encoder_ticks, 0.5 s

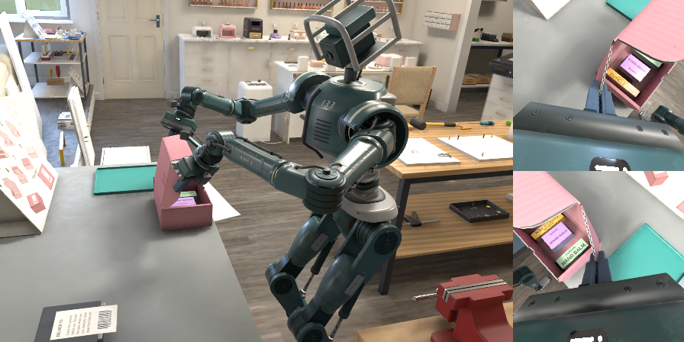R joints 52 49 -40 101 74 -72 -24, 560 -210 156, 46 45 -76, 82 -54 18, 2. L joints 79 43 -78 102 73 -57 0, 557 89 157, 46 -45 -77, -83 -53 -18, 2. Torso joints 392. Base. Camera 677 1204 688, -27 -88 -39, -96 27 5
2640,2609,1595,3193,2890,1229,1776,2,2950,2538,1161,3212,2881,1397,2044,2,392,0,0,2048

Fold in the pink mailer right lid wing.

2581,2569,1573,3383,2548,1165,2362,0,2930,2447,1138,3333,2549,1203,2683,0,391,0,0,2048
